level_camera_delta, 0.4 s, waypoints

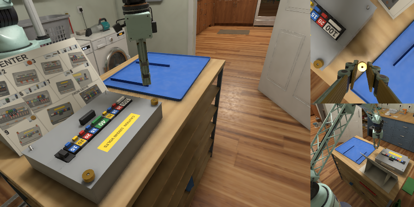R -65 313 671, 2 100 1, -12 0 99, 25. Base. Camera 1312, -5 55 83, 100 9 0

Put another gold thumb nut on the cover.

R409482409499443501475
